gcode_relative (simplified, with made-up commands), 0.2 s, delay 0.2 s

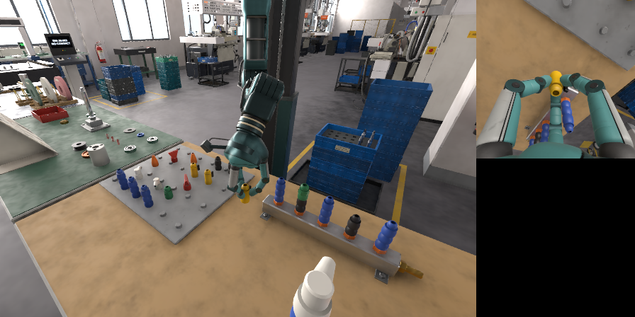R 434 136 90, 0 0 -100, -98 19 0, 15, tips 0 -16 152, 14 8 152, -13 8 152. Base. Camera 815 308 438, -76 -38 -52, -45 89 -1

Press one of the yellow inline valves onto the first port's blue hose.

G91 G1 X10.3 Y41.0 Z14.5 A-0.2 B0.0 C-0.1 S15.3
